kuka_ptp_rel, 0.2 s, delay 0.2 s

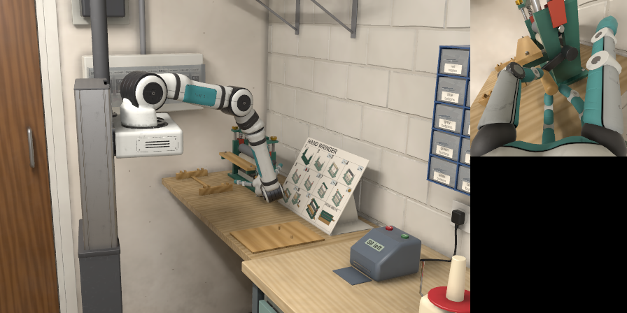R joints -21 93 66 114 74 1, 584 442 919, 11 99 -11, 30 -14 -94, 39, tips 0 -28 146, 102 -33 139, 16 22 146, -16 22 146, -101 -33 139. Torso joints 906. Base. Camera -98 -1714 1598, 25 94 -25, 97 -25 1

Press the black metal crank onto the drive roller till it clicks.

PTP_REL {A1 0.84, A2 -0.68, A3 1.49, A4 -0.61, A5 0.59, A6 -0.65}
GRIP(40.5)
SET_index({index_x 2.9, index_y -1.1, index_z -3.1})
SET_little({little_x -0.2, little_y -1.0, little_z -1.3})
